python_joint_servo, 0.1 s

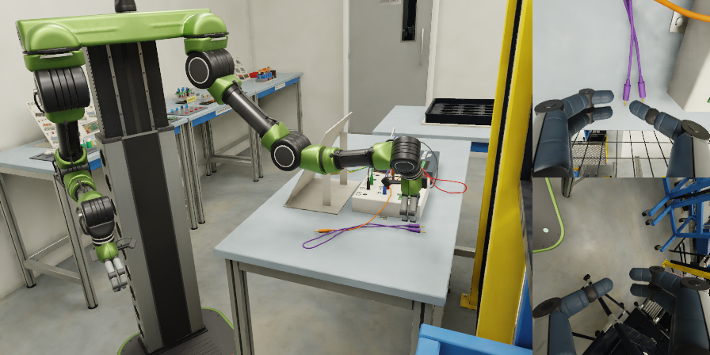R joints 0 -43 135 0 -99 -1, 258 -220 807, 55 1 -84, 84 0 55, 20, tips 0 -19 129, 12 18 130, -12 18 131. L joints 26 42 59 -42 -97 -94, 619 566 911, 4 4 -100, -46 89 2, 19, tips 0 19 130, 12 -17 131, -12 -17 130. Torso joints 614. Base. Camera 1345 -373 1505, -80 49 -36, 54 84 -7
right.servo_j([0.008, -0.755, 2.364, 0.001, -1.728, -0.014])
right.gripper.move(0.020)
right.move_thumb(0.000, -0.019, 0.129)
right.move_index(0.012, 0.018, 0.130)
right.move_middle(-0.012, 0.018, 0.131)
left.servo_j([0.452, 0.740, 1.027, -0.725, -1.690, -1.645])
left.gripper.move(0.019)
left.move_thumb(0.000, 0.019, 0.130)
left.move_index(0.012, -0.017, 0.131)
left.move_middle(-0.012, -0.017, 0.130)
torso.move(0.614)
base.move(0.000, 0.000, 0.000)

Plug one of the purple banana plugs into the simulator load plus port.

right.move_thumb(0.000, -0.019, 0.130)
right.move_index(0.012, 0.019, 0.131)
left.servo_j([0.451, 0.736, 1.028, -0.724, -1.690, -1.643])
left.move_index(0.012, -0.018, 0.131)
left.move_middle(-0.012, -0.017, 0.131)
